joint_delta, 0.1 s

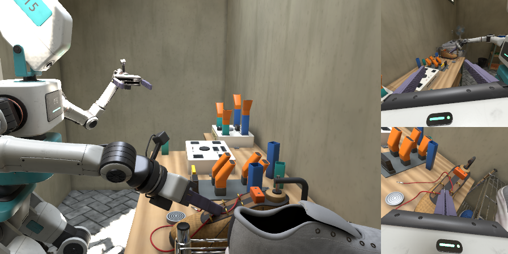R joints 103 83 -110 80 -58 33 -51, 611 -526 104, 79 22 -57, 40 -89 21, 2. L joints 34 50 18 101 -58 89 -31, 439 274 323, 32 -94 -15, -94 -33 7, 128. Torso joints 214. Base. Camera 445 -1091 431, 18 96 -22, 98 -18 1

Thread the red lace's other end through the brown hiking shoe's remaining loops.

R523510490531420498602499 L499500501500500500500500 B500500500
